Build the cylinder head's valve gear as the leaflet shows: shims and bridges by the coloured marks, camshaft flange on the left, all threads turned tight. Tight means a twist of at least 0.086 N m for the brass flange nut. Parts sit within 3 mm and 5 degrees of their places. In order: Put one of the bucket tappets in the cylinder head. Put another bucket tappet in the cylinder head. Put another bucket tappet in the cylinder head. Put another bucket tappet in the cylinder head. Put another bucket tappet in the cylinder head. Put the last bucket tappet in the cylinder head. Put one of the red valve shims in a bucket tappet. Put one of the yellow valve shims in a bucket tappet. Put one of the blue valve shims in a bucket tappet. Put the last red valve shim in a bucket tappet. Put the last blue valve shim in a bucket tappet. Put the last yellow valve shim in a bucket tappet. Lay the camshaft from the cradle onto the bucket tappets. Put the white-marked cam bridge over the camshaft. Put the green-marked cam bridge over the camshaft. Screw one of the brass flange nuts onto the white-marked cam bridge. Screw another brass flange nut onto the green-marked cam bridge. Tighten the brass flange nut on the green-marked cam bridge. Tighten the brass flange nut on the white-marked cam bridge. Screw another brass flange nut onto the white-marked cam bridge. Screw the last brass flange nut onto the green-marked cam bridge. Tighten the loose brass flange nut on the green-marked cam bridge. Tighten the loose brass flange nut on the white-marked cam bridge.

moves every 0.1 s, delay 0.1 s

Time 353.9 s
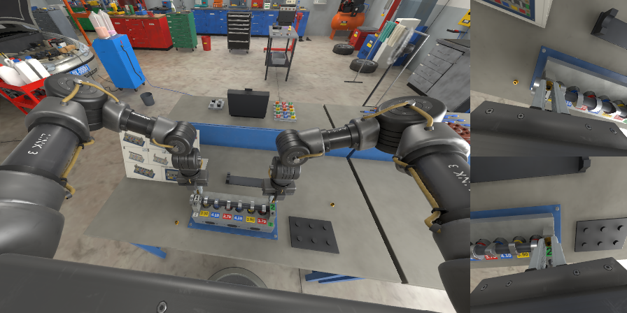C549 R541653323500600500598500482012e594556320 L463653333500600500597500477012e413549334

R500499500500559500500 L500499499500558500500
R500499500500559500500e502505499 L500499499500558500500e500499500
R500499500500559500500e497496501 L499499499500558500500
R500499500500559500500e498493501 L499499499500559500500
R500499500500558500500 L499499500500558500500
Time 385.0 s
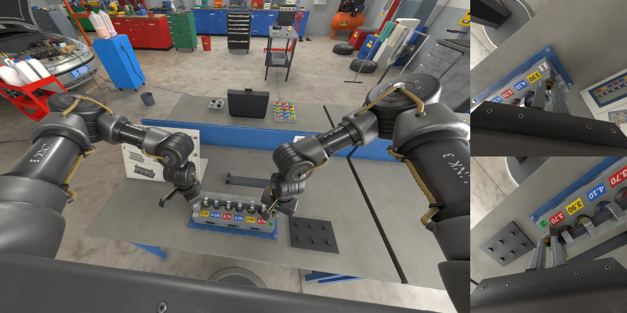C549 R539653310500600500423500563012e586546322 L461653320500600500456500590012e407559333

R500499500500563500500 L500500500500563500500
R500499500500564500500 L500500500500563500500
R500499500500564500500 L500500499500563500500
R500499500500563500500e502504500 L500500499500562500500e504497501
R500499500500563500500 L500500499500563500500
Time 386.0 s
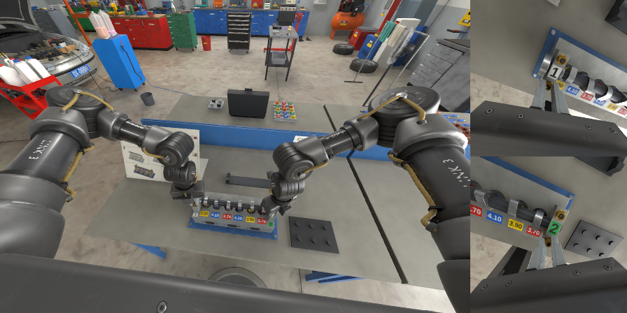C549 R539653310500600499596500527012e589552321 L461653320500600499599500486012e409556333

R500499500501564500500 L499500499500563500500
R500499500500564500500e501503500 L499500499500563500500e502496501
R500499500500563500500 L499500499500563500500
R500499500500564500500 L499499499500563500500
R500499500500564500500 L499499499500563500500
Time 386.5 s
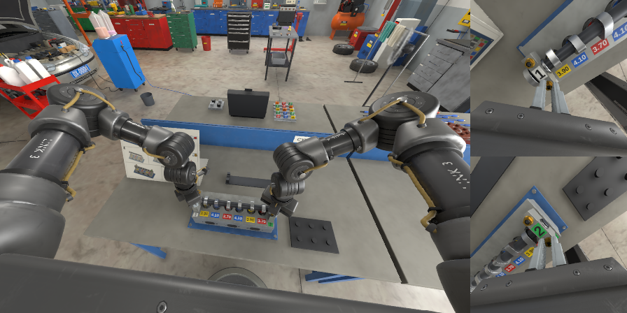C549 R539653310500600500567500426012e591554321 L461653320500600500533500406012e410555333

R500499500500563499500e501503500 L499499499500563500500e502496501
R500499500500564499500 L499499499500563500500
R500499500500563500500 L499499499500563500500
R500499500500563500500e501504499 L499499500500563500500
R500499500500563500500 L499499500500563500500
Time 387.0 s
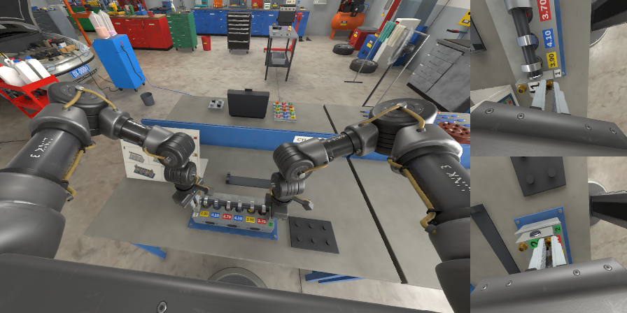C549 R539654310500600500465500406012e592557321 L461653320500600500432500426012e410554333

R500499500500563500500 L499499500500562500500e501494500
R500499500500545500500 L499499500500544500500
R500499500500521500500 L499499500500520500500
hold
hold
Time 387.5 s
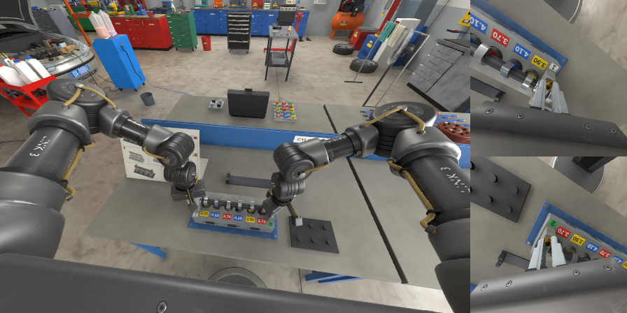C549 R539653310500600500417500445012e593559320 L461653320500600500402500479012e411553334

R500499500500499500510 L499499500500500500510
R500499500500499500507 L499499500500500500507
hold
R500499500500500500500
R499499499500499500500 L500500500500498500500
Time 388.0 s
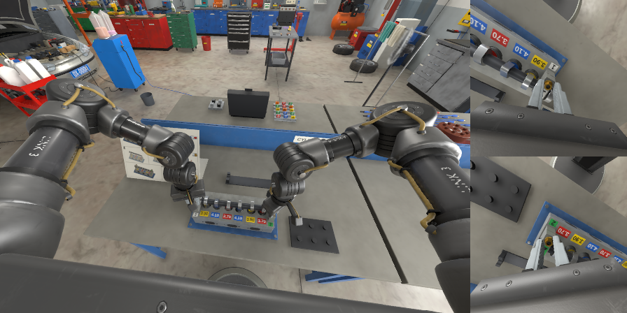C549 R539653310500600500417500444019e593558320 L461653320500600500402500479019e411552334

R500500499500481500500 L500500500500480500500
R500500500500457500500e498494501 L500500500500457500500
R500500500500442500500 L500500500500442500500
R500500500500438500500 L501500500500438500500
R500500499500437500500 L500500500500437500500e500501501
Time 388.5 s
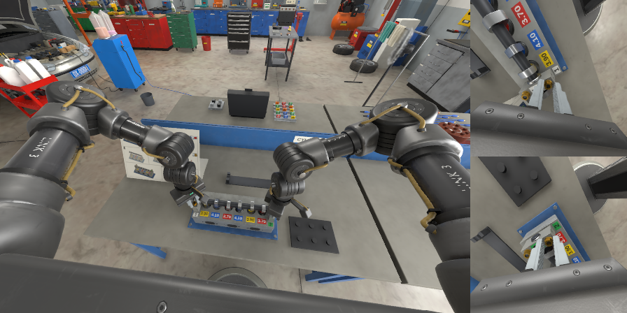C549 R539653310500600500472500404019e592557321 L461653320500600500439500421019e410554333

R500500500500437500500 L500500500500437500500
R500500500500436500500e495493501 L500500499500437500500
R500500500500436500500 L500500499500436500500
R500499500500436500500 L500500500500436500500
R500500499500437500500 L500500500500436500500e499501500
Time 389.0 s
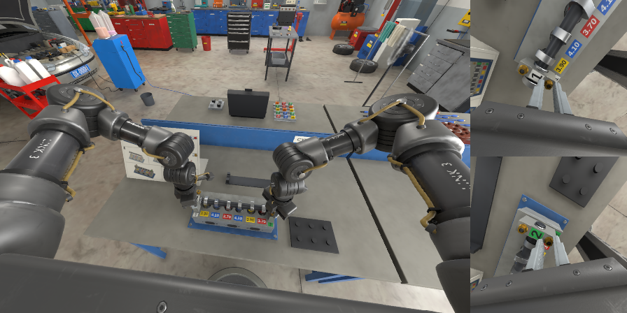C549 R539653310500600499572500431019e591554321 L461653320500600500542500409019e409556333

R500500500500437500500 L500499500500437500500
R500500500500437500500e495493501 L500499500500437501500
R500500500500437500500 L501500500500437500500
R500500500500436500500 L500500500500436500500
R500500500500437500500e497494501 L499500500500437500500e499501500
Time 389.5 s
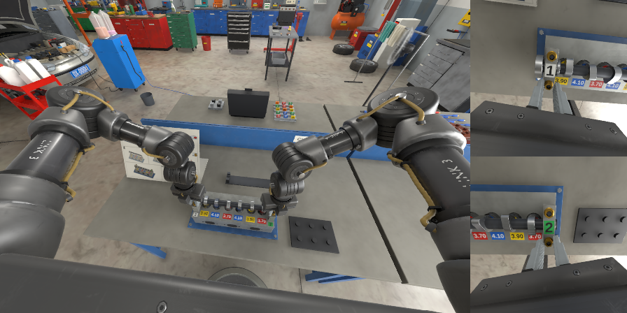C549 R539653310501600500594499533019e589551322 L461653320500600500600500496019e408556333

R500500500500437500500 L500500499500437500500
R500500500500437500500 L501500499500437500500
R500500500500437500500e496493501 L501500499500437500500
R500499500500437500500 L500500500500437500500
R500499500500437500500 L500500501500437500500
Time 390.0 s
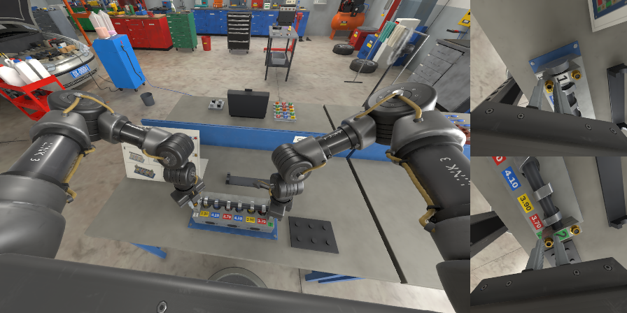C549 R539655310501600501514499599019e586550322 L461655320500600500550500587019e408559333

R500501499499437500500 L499501500500437500500e500503500
R500500500499437500500e498492500 L500500500500437500500
R501500500500437500500 L500500500500437500500
R500499500500439500488 L501499500500439500488
R500500499500456500500 L500500499500456500500
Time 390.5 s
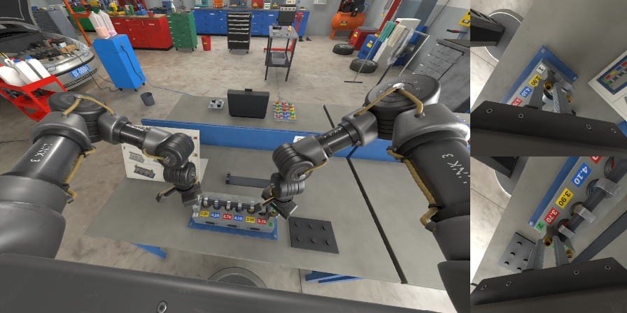C549 R539654310500600501419500559019e585546322 L461654320500600501447500585019e407560332

R500500500500480500500 L500500499500480500500
R500500500 L500500500
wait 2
R500500500500500500495 L500500500500500500495
hold
R500500500500501500500 L500500500500502500500
R500500500500519500500 L500500500500520500500e499496501
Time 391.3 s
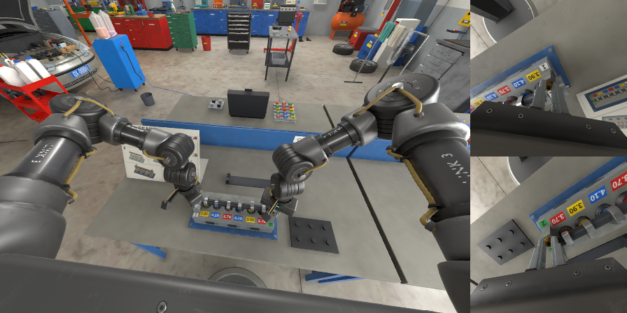C549 R539654310500600500410500544012e585546322 L461654320500600501433500574012e407560332

R500500500500543500500 L500500500500543500500
R500500500500559500500e503503500 L500500500500558500500
R500500500500563500500 L500500500500562500500
R500500500500564500500 L500500500500563500500
R500500500500563500500 L500500499500563500500e501495501
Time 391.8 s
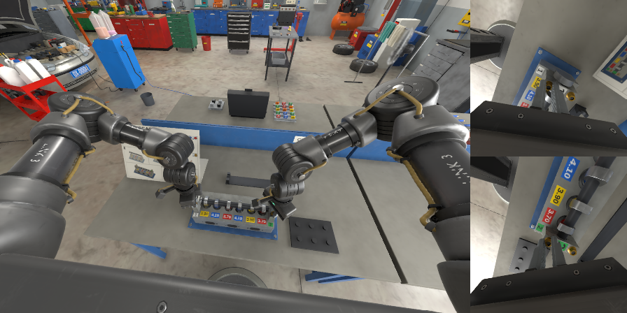C549 R539654310500600500470500595012e587548322 L461654320500600500507500600012e407559332

R500500500500563500500e503504499 L500500499500563500500
R500500500501563500500 L500499499500564500500
R500500500501564500500 L500499499500564500500
R500500500501563500500 L500499499500563500500e503495500
R500500500501563500500 L500499498500563500500
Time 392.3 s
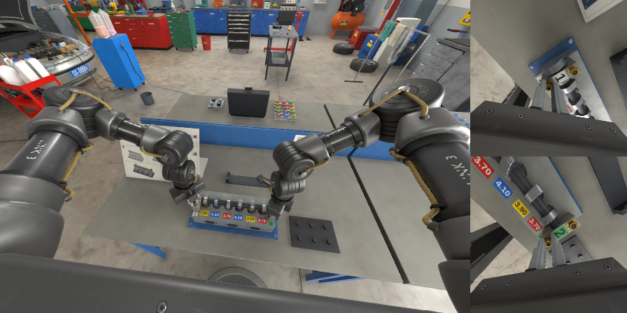C549 R539652310500600500571500570012e588549321 L461652320500600500592500540012e408555333

R500500500500562500500 L500499498500563500500
R500500500500563500500e504505499 L499499498500563500500
R500500500500564500500 L499499498500564501500
R500499500500563500500 L499499498500563501500e502496502
R500499500500563500500 L499499498500563500500
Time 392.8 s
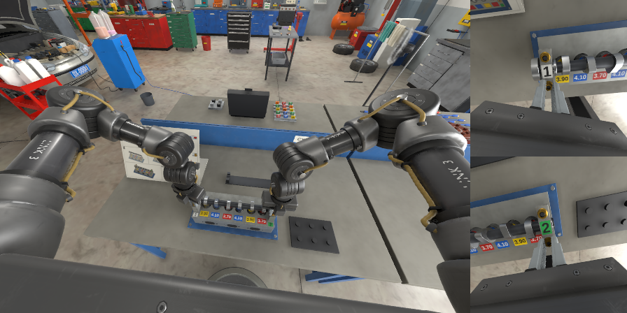C549 R539653310500600499595500470012e590553321 L461653320500600500578500437012e409555333

R500499500500563499500 L499499499500563500500
R500499500500563499500e501502500 L498499499500563500500e501494501
R500499500500563500500 L498499499500563501500
R500499500500563500500 L498499499500564501500
R500499500500563500500 L498499499500564501500
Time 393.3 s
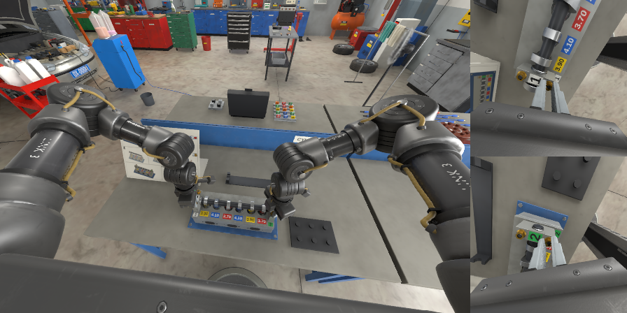C549 R539653310499600500518500402012e592556321 L461653320500600500480500402012e410554333

R500499500500563500500e501504499 L498499500500563501500
R500499500500563500500 L498499500500562501500
R500499500500562500500 L498499500500561500500e502495501
R500499500500544500500 L499499500500544500500
R500499500500520500500 L499499500500520501500
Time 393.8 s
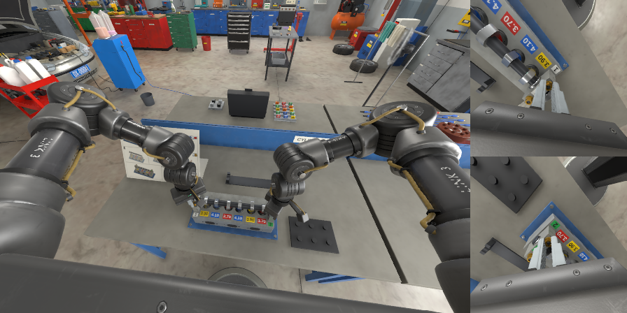C549 R539654310499600500422500437012e593559320 L461654320500600500405500470012e410553334

hold
hold
R500499500500500500510 L499499500500500500510
R500499500500500500507 L499499500500500500507
hold
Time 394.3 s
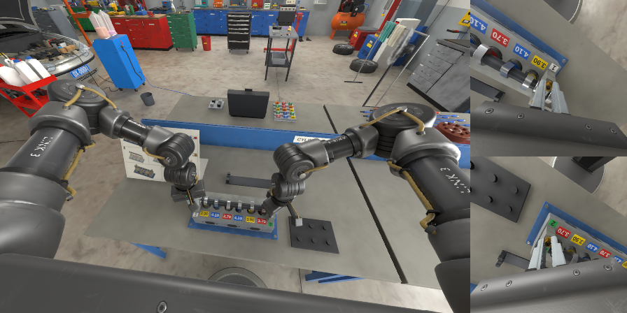C549 R539654310499600500417500444017e593559320 L461654320500600500402500478013e410553334

hold
R499500499500498500500 L500500500500499500500
R500500499500484500500 L500500500500481500500
R500500500500466500500e498494501 L500500500500457500500
R500500500500454500500 L500500500500442500500
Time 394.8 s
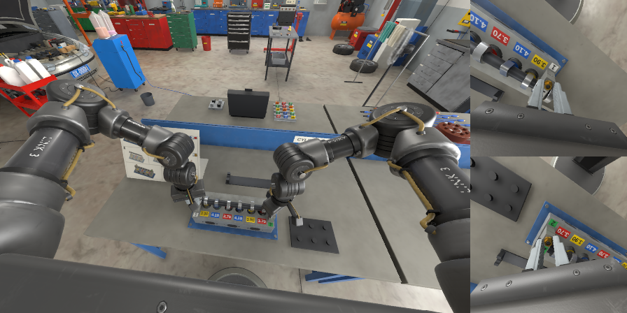C549 R539654310499600500426500433019e593558320 L461653320500600500407500462019e410553333

R500500500500450499500 L500500500500438500500
R500500499500450500500 L500499500500437500500e500501499
R500500500500449500500 L500500500500436500500
R500500500500450500500 L500500499500437500500
R500500500500449500500e495494501 L501500499500437500500e500501500
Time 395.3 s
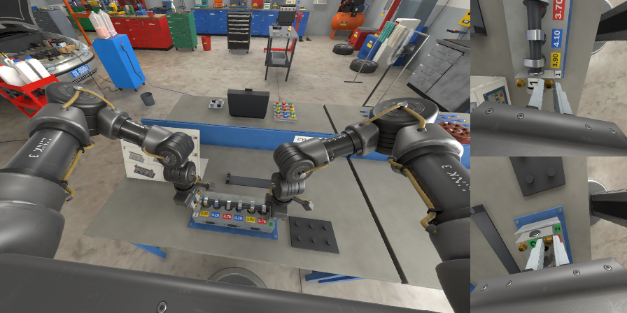C549 R539653310500600500502500400019e592556321 L461653320500600500489500401019e409555333

R500500500500449500500 L500500500500437500500
R500499500500449500500 L500500500500436500500
R500500500500450500500 L500500499500437500500
R500500500500450500500 L500499500500437500500
R501500500500450500500e496494501 L500500500500437500500e500500500
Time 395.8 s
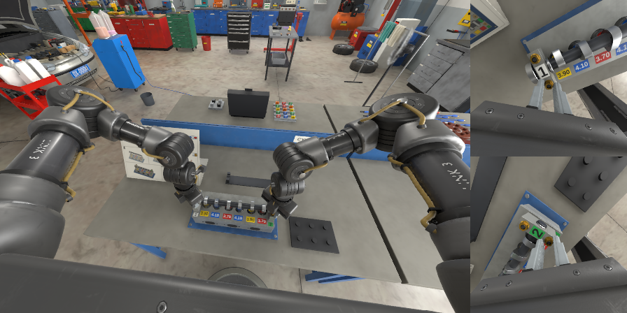C549 R539653310500600499578500437019e591554321 L461653320500600500583500444019e409556333

R501500500500450500500 L500500500500437500500
R500500500500449500500 L501500500500437500500
R500500499500450500500 L500500500500437500500
R500499500500450500500e496493501 L500500500500437500500
R500500500500449500500 L500500500499436500500
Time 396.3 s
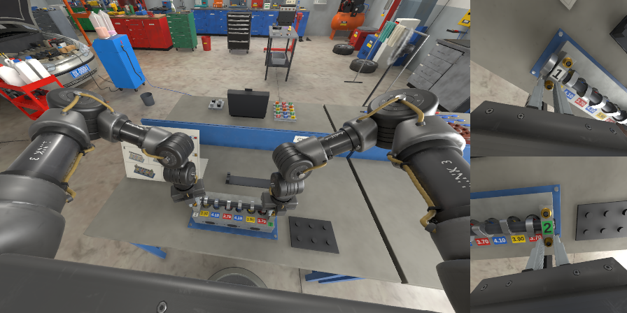C549 R539654310500600500598500519019e589552322 L461653320500600500588500548019e408558333

R500500500500449500500 L500500500500436500500e501501500
R500501499500449500500 L500501499500436500500
R500499500500450501500 L500499500500438500500
R500499500500450501500 L500499500500437500500e498501500
R500500500500449500500e497495500 L500500500500436500500
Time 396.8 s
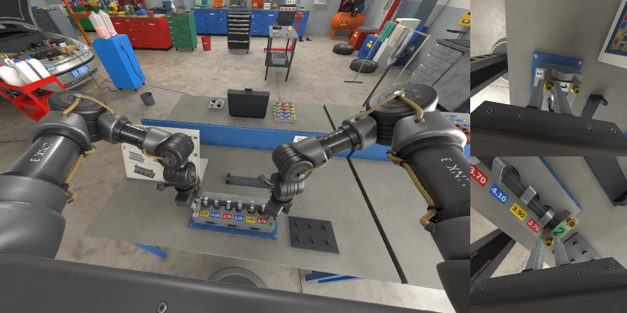C549 R539654310500600500548500588019e588550322 L461653320500600500498500600019e407559332

R500500500500451500488 L500500499500438500488
R500500500500466500500 L500500500500457500500
R500499500500484500500 L500499500500480500500
hold
hold
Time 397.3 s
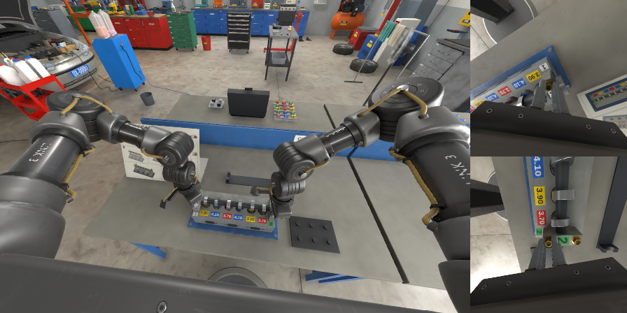C549 R539652310500600500493500600012e587547322 L461652320500600501432500574013e407558333

R500500500500500500495
R500500500500502500500 L500500500500502500494
R500500500500518500500e499499501 L500500500500519500500e502498500
R500500500500540500500 L500500500500541500500
R500500500500555500500 L500500500500555500500
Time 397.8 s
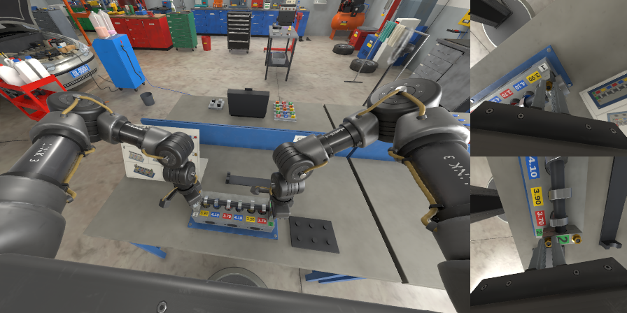C549 R539654310500600500518500598012e587549322 L461654320500600500454500589012e408560332

R500500500500558500500 L501500500500559500500e502495501
R500500500500558500500 L501500500500560500500
R500500500500559500500e501502500 L501500499500561500500
R500500500500559500500 L501500499500560500500
R500500500500559500500 L501500499500561500500
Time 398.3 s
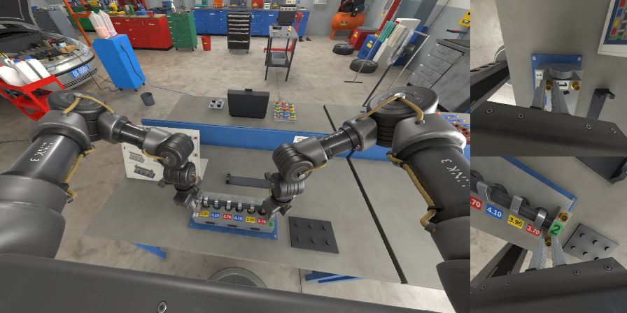C549 R539654310500600500593500537012e589552321 L461654320500600500553500585012e408558333

R500500499500559500500 L501500499500560500500
R500500499500559500500 L500500498500560500500e501496501
R500500499500559500500e502504500 L500500498500561500500
R500500499500559500500 L500500498500560500500
R500500499500559500500 L500500498500560501500
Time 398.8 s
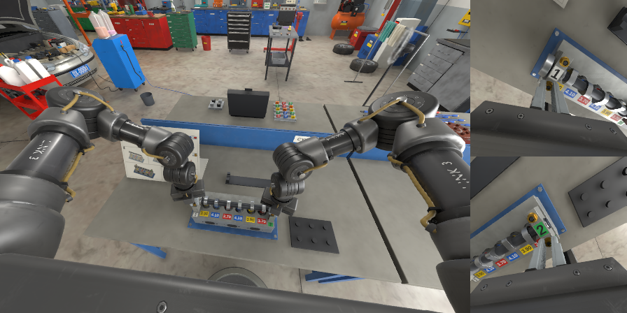C549 R539654310500600500580500441012e590554321 L461654320500600500600500498012e409556333

R500500500500559500500 L499500498500561501500
R499500500500558500500e500502500 L499500498500561500500
R499499500500559500500 L499500498500561500500
R499499500500559500500 L498500498500560500500e501494501
R499499500500559500500 L498500498500559501500
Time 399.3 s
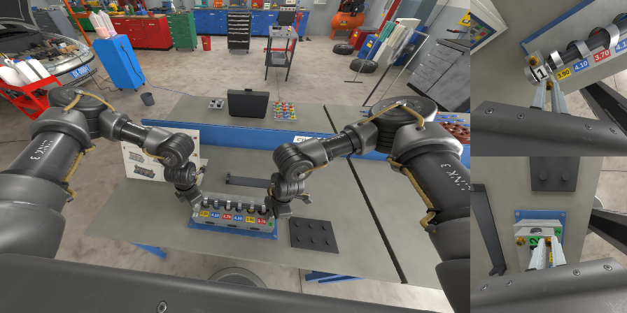C549 R539654310500600500491500400012e591556321 L461654320500600500548500412012e409555333

R499499500500549500500 L498499499500549501500
R499499500500535500500 L498499499500536501500
R499499500500520500500 L498499499499521500500
hold
hold
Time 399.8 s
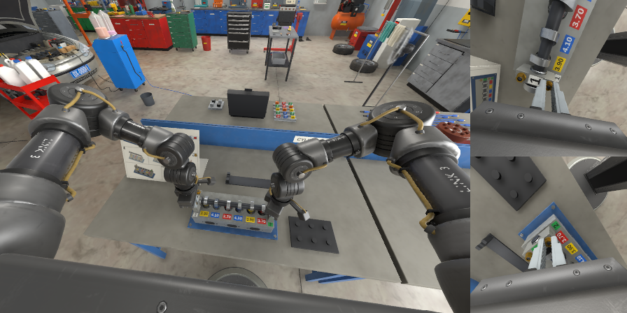C549 R539654310500600500442500419012e592558321 L461654320500600500496500400012e409555333

hold
R500499500500500500512 L498499499500500501512
hold
hold
hold
hold
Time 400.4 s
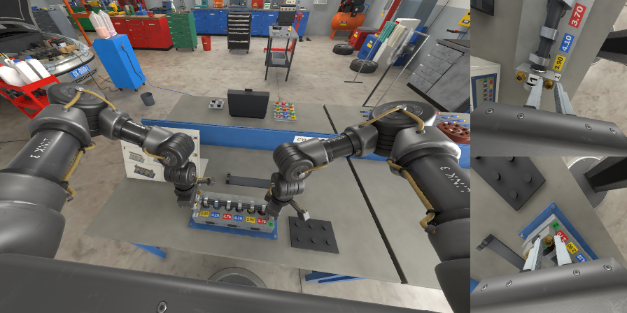C549 R539654310500600500442500419024e593558321 L461654320500600500496500400024e410555333

hold
R500497500 L500497500
R500490499 L499490500
R505481499500500500540 L494480501500500500540
R517471497500500500540 L483470503500500500540
R528467494500500500540e530470489 L473467504500500500540
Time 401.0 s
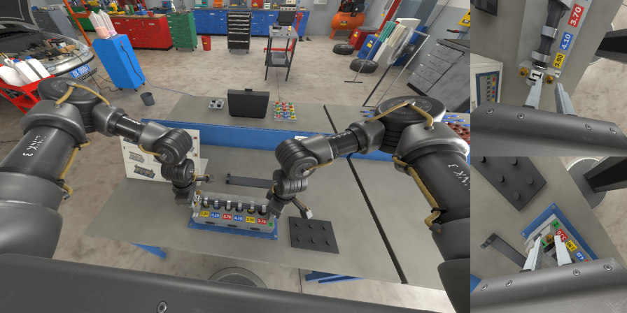C549 R542647310500600500442500419027e596553319 L458647320500600500496500400041e406549332

R535470493500500500540e536470485 L466470505500500500529
R533478493500500500529 L467478505
R526485495 L474486504
R517493497 L483493503
R508496500
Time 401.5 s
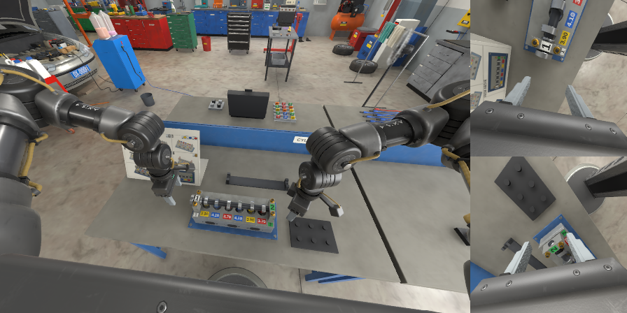C549 R556637307499600500442500419070e611543313 L444637323500600500496500400070e390541324

hold
R500500500 L500500500
hold
hold
R500500500
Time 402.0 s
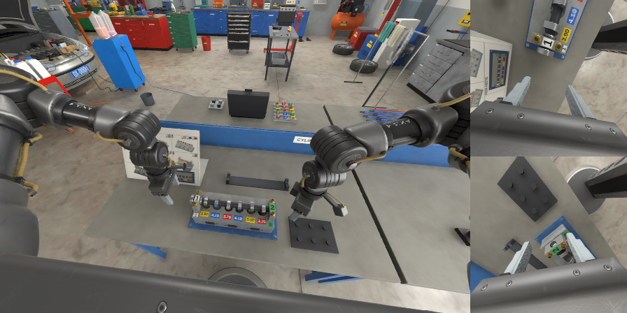C549 R556637307500600500442500419070e611543313 L444637323500600500496500400070e390541323

hold
hold
hold
hold
hold
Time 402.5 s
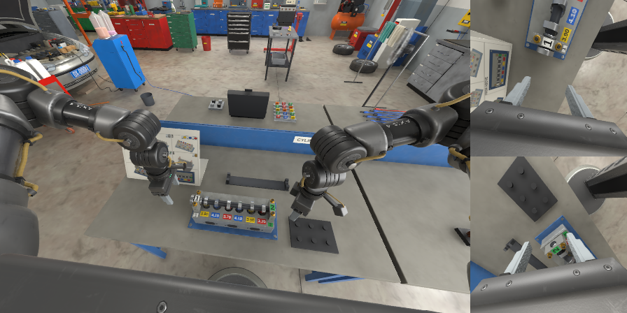C549 R556637307500600500442500419070e611543313 L444637323500600500496500400070e390541323

done
